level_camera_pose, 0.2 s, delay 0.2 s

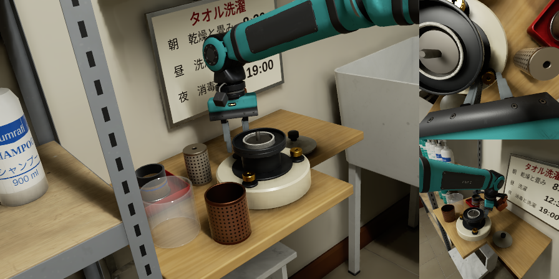R -2 444 952, -1 99 -14, -100 0 7, 31. Camera 518, -6 40 91, 99 16 0
R499611488499599486400500507031

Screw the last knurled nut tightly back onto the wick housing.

R498611488511599492439500421031
